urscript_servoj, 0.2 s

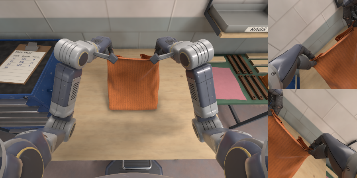R joints 22 36 -36 115 16 -86 13, 535 -111 385, 33 9 -94, 91 24 34, 0, tips 16 39 125, 22 53 127, 5 51 126, -12 43 119, -28 49 109. L joints 21 37 -36 115 16 -86 13, 536 109 386, 33 -9 -94, -91 24 -34, 0, tips 16 -39 125, 21 -54 127, 9 -52 127, -12 -47 122, -28 -48 110. Torso joints 660. Base. Head 0 57. Camera 104 0 776, 54 0 -84, 0 -100 0
servoj([0.3826, 0.6344, -0.6283, 2.0144, 0.2802, -1.5016, 0.2269]) # right
rq_move(255) # right
set_thumb([0.016, 0.039, 0.125]) # right
set_index([0.022, 0.053, 0.127]) # right
set_middle([0.005, 0.051, 0.126]) # right
set_ring([-0.012, 0.043, 0.119]) # right
set_little([-0.028, 0.049, 0.109]) # right
servoj([0.3745, 0.6401, -0.6219, 2.0066, 0.2852, -1.5013, 0.2256]) # left
rq_move(255) # left
set_thumb([0.016, -0.039, 0.125]) # left
set_index([0.021, -0.054, 0.127]) # left
set_middle([0.009, -0.052, 0.127]) # left
set_ring([-0.012, -0.047, 0.122]) # left
set_little([-0.028, -0.048, 0.110]) # left
set_torso([0.660])
set_base([0.000, 0.000, 0.0000])
set_head([-0.0012, 0.9985])

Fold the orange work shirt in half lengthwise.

servoj([0.3723, 0.6496, -0.6278, 1.9781, 0.2831, -1.4999, 0.2263]) # right
set_thumb([0.020, 0.077, 0.104]) # right
set_index([0.018, 0.028, 0.115]) # right
set_middle([0.005, 0.038, 0.120]) # right
servoj([0.3672, 0.6545, -0.6204, 1.9708, 0.2906, -1.4993, 0.2221]) # left
set_thumb([0.020, -0.078, 0.104]) # left
set_index([0.019, -0.030, 0.115]) # left
set_middle([0.005, -0.037, 0.119]) # left
set_ring([-0.013, -0.048, 0.122]) # left
set_little([-0.028, -0.049, 0.110]) # left
set_head([-0.0020, 0.9963])
